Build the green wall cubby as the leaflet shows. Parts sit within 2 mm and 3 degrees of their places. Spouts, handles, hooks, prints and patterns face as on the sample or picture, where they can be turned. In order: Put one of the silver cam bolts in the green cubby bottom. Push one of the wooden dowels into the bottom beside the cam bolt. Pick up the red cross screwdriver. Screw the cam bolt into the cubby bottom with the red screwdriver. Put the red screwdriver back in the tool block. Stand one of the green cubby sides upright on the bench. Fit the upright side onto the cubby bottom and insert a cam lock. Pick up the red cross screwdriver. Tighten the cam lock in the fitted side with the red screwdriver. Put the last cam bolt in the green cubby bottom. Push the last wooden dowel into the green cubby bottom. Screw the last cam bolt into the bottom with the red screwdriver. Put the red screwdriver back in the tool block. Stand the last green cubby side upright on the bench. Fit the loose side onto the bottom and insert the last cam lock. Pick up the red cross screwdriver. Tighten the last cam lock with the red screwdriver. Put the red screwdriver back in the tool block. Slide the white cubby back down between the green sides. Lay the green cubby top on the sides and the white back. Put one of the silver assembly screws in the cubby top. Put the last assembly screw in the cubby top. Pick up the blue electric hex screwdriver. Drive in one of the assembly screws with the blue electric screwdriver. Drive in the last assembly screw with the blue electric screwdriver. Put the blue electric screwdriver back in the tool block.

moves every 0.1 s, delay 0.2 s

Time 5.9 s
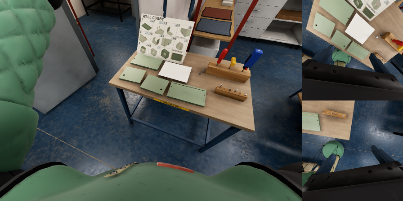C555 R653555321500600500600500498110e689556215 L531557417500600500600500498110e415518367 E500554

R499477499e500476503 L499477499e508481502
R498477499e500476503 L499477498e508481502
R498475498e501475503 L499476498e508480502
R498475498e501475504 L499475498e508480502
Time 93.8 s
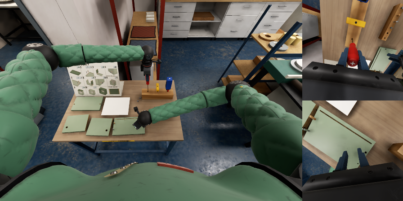C555 R474702341471592526568500574030e608613340 L493658412500600500499500400027e383573357 E500554

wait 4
R499499498 L499498498
hold
hold
hold
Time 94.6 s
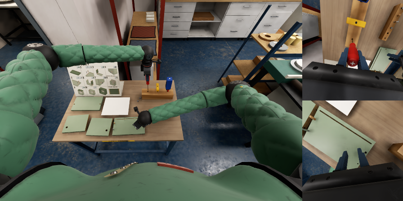C555 R474702341471592526568500574030e608613340 L493658412500600500499500400027e382573357 E500554

L500500499
L500502499
L499505500
R500499499 L499507500
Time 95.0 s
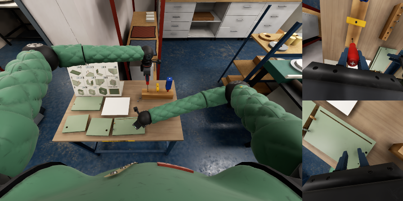C555 R474702340471592526568500574030e608613340 L493659412500600500499500400027e382573357 E500554

L499510499
L500513499
L500521499
L500529499
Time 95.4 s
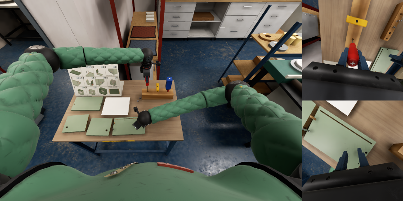C555 R474702340471592526568500574030e608613340 L492663412500600500499500400027e383575356 E500554

L500528499e511515501
L500523498
L500512499
L500504498
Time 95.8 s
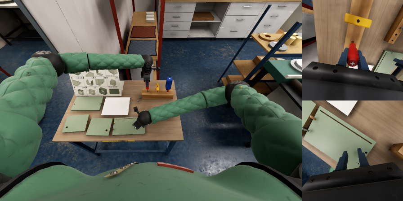C555 R474702340471592526568500574030e608613340 L492674413500600500499500400027e384581356 E500554

hold
hold
hold
L500498499500500500529
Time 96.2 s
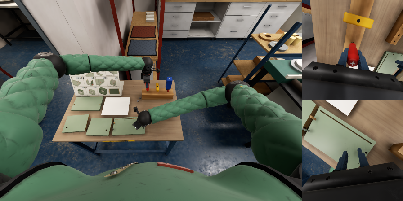C555 R474702340471592526568500574030e608613340 L492677412500600501499501400027e385582356 E500554

hold
hold
L501499499
hold
hold
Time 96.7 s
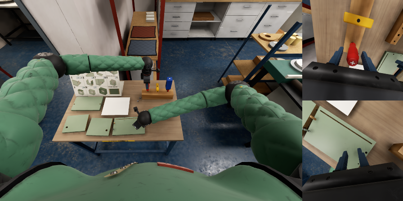C555 R474702340471592526568500574030e608613340 L492677412500600500499500400056e385582356 E500554

L500498499
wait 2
R504493500499500499500e502491505 L500494499
R510484501498500498500e506483507 L500488499
R518470502497500497500e513473508 L501478499
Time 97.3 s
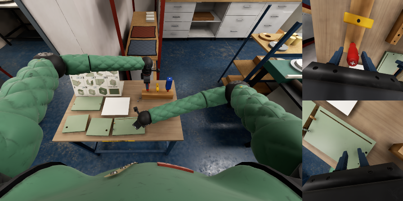C555 R474702340471592526568500574030e608612341 L492677412500600500499500400056e385582356 E500554

R525459503496500495500e518463510 L501469498
R531451504495500493500e522456510 L501465498
R534447504494500493500e524453508 L500466498
R535445504493500493500e525450506 L500475499
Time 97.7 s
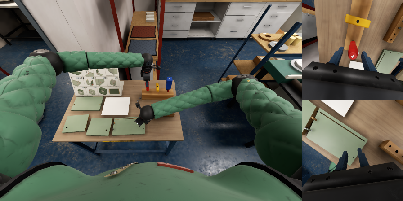C555 R482688342477595522568500574030e616598344 L492667412500600501499501400056e383576356 E500554

R534445504493500492500e524450504 L500487499
R534444505493500492500e524452500 L500494500
R534444505493500492500e525454497
R533446505493500493500e523457494
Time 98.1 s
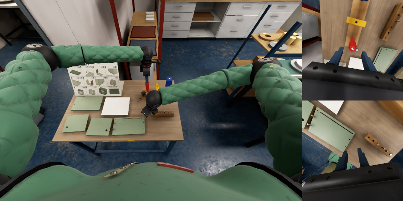C555 R495668344485598514568500574030e624582345 L492659412500600500499500400056e381573357 E500554

R530451503494500493500e522462493 L500498498
R525458503495500494500e517470493
R519468502496500495500e511478495
R511480501e506486497
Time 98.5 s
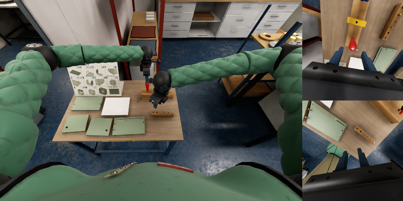C555 R510643346496600503568500574030e636561342 L492658412500600500499500400056e381573356 E500554

R505490500
hold
R500498499500500499500
R499499499
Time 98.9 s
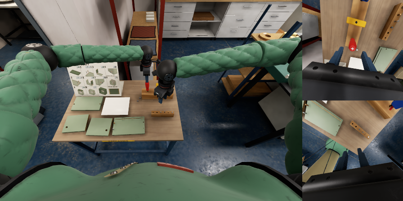C555 R515636346499600501568500574030e638556340 L492658412500600500499500400056e381573357 E500554

hold
hold
hold
hold
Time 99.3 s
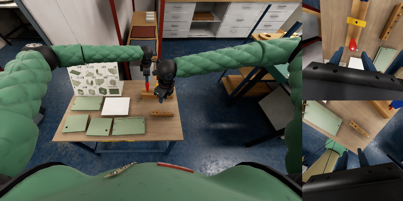C555 R515636346500600500568500574030e638556341 L492658412500600500499500400056e381573356 E500554

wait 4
R502498500500502500500
R507497503500504500500
R513496506500506500500
R520496508500509500500
R526495509500511500500
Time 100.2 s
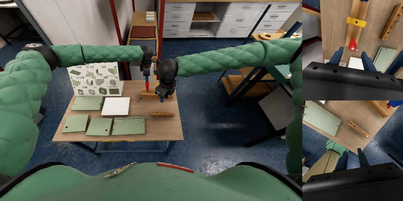C555 R517635348500600500571500571030e639556339 L492658412500600500499500400056e381573356 E500554

R530494511500513500500
R534493512500515500500
R537492511500516499500
R540491510500517499500
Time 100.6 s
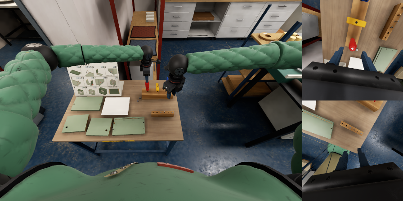C555 R529634352500600500582500557030e649555331 L492658412500600500499500400056e381573356 E500554

R541491509500518500500
R542492508500518500500
R541492507500517500500
R538492505500516500500
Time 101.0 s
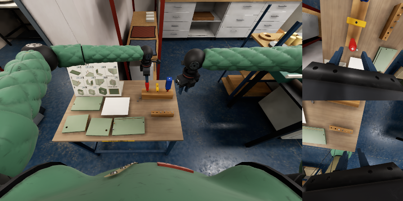C555 R547630357500600500594500534030e662554317 L492658412500600500499500400056e381573356 E500554

R536492503500515499500
R532493501500513499500
R527493500500511499500
R522494500500509500500
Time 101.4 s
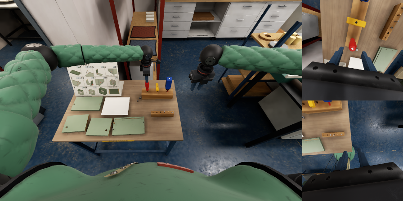C555 R563628359500600500599500511030e672553302 L491658413500600500499500400056e380573357 E500554

R515495499501507500500
R509497499
R503498499500501499500
hold
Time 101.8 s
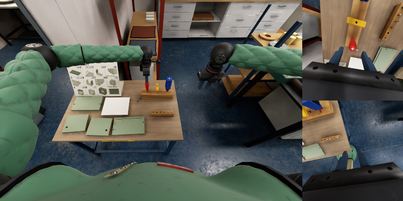C555 R572626359500600500600500499030e678553292 L491658413500600500499500400056e380573357 E500554

hold
hold
hold
B500503500
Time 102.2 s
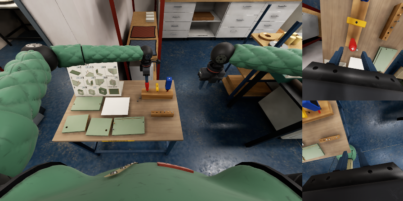C555 R573626359500600500600500498030e678552291 L491658413500600500499500400056e380573357 E500554

B500509500
B500518500
R495498499500500500500 B500526500
B500533500
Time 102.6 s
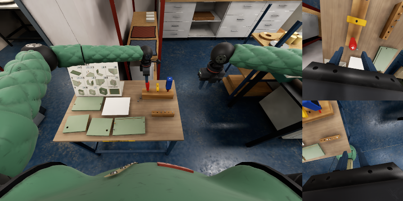C555 R572626359500600500600500498030e677552292 L490658413500600500499500400056e380573357 E500554

B500540501
B500546501
B500551500
B500555500
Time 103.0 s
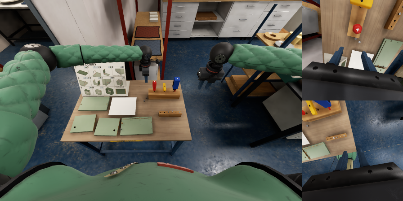C555 R572626359500600500600500498030e677553292 L490658413500600500499500400056e379573356 E500554

B500561500
B500563500
B500564501
B500567501
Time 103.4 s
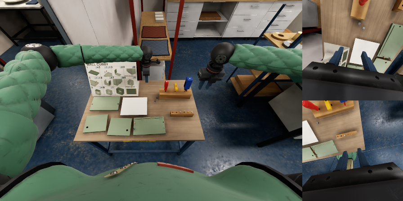C555 R572626359500600500600500498030e677553292 L491658413500600500499500400056e380573357 E500554

B500567501
B500564501
B500562501
B500559500
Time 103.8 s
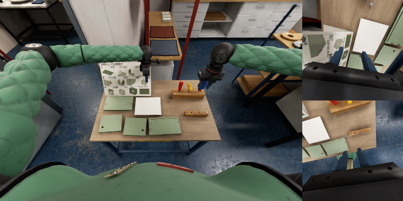C555 R573626359500600500600500498030e679553291 L491658413500600500499500400056e381573357 E500554

B500555500
B500550501
B500545501
B500539500
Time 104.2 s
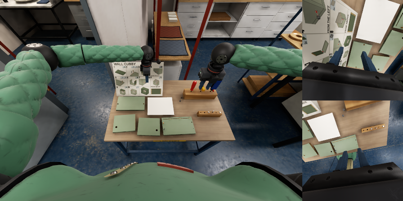C555 R574626359500600500600500498030e682553291 L492658413500600500499500400056e384573357 E500554

B500532500
B500524500
B500516500
B500508500
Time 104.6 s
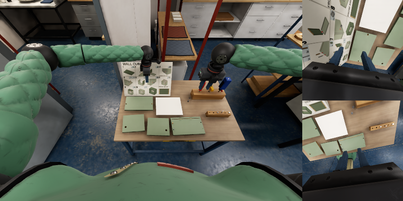C555 R574626359500600500600500498030e681553291 L492658413500600500499500400056e384573357 E500554

hold
hold
hold
hold
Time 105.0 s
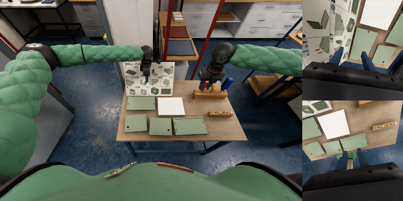C555 R573626359500600500600500498030e678553291 L492658413500600500499500400056e381573357 E500554

hold
hold
hold
hold
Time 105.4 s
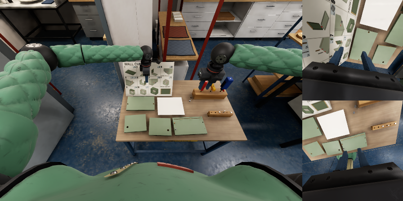C555 R573626359500600500600500498030e678553291 L491658413500600500499500400056e380573357 E500554

hold
L498502492500497501500
L495506484500492503492
L492513472500485507500
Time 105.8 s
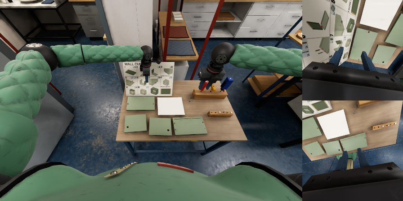C555 R573626359500600500600500498030e678553291 L491658412500600500500500400056e380573357 E500554

L489518460501479510485
L488522452502475511500e506512500
R498499499500499500500 L487525446503472513492e506516499
R493503499500495501500 L487525446504472513500e508519499
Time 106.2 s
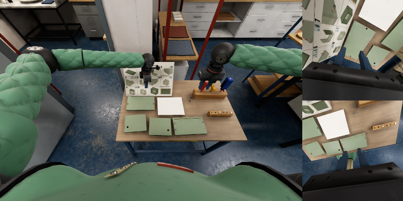C555 R573626359500600500600500498030e678553291 L487667396486599500529504405041e379577355 E500554

R486508500500489503496 L486527444505472514493e508522498
R473517501501478505500 L486526445507472514500e510524498
R461526501502468507494 L486526445508472514493e511529496
R452532501503461509500 L486525446510473514500e512530495
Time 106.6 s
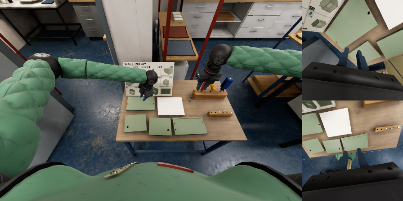C555 R567630360496600500599504517026e676555296 L481678373467594499563521426026e381585354 E500554

R448534501504457510497 L486525445511474514492e513531494
R448535501506456511500 L488525445512474514500e519521501
R448535501508456511497 L488525445514475514496e526511507
R448535501510456512500 L488522448515477514500e529506509
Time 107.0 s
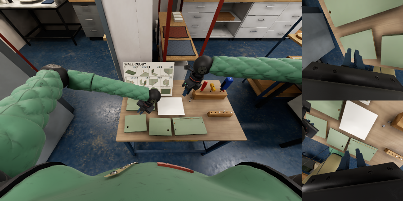C555 R549644361484599499575513565020e669560306 L476688352451587497579543455011e384595352 E500554

R448535501512457512497 L489520452514479513495e527509506
R448535501513458512500 L491517461511483510500e519516500
R446535501515457512497 L493513470509488507500e511518496
R446535502517459512500 L495507483505493504500e508509499
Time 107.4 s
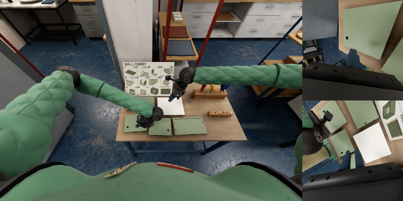C555 R523661363466594497509506599014e655574322 L470699329435576496576565496000e396601354 E500554

R448535502518460512500 L497502492502496502500e509498504
R447536501520459512500 L499500496501498501500
R449533502522462512496
R449535501524462513500e460526520
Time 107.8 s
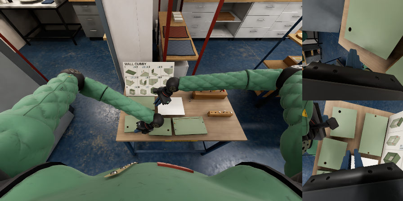C555 R501677364452588496451477584011e641585332 L469701325432573496573568505000e399603354 E500554

R448535501525463513495
R451532502524466512500
R454530501524469511500
R463524501521476509500
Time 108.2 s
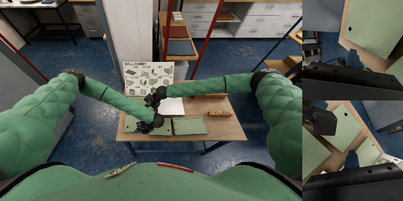C555 R479692365439579495425444534000e624596340 L470701324432573496573568505000e399603354 E500554

R473518501516482507500
R485509501509490504500
R492503499505495502500
hold
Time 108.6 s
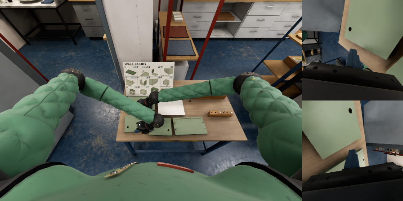C555 R468701366432574495426432497000e614603343 L470701324432573496573568505000e400603354 E500554

R500500499
R500499499
hold
hold
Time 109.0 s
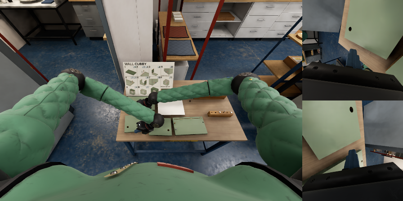C555 R467701367432573495427432495000e613603343 L470701324432573496573568505000e399603354 E500554

hold
R500502498 L499502499
R499506498e494504501 L499506499
R499513498e492507500 L500513499
R499517499 L500518500
R499518498 L500518500
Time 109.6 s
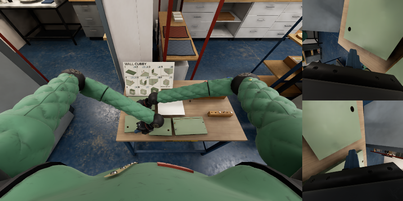C555 R467703367432573495427432495000e613604343 L469703325432573496573568505000e400603354 E500554

R499515497 L500515500
R500508495 L500508502
R501501494 L499502504
R500498493 L499499504
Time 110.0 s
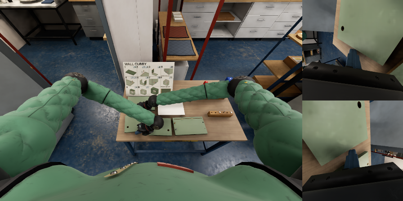C555 R467711366432573495427432495000e610608342 L470711325432573495573568505000e401608352 E500554

R500499493 L499499504
hold
hold
hold
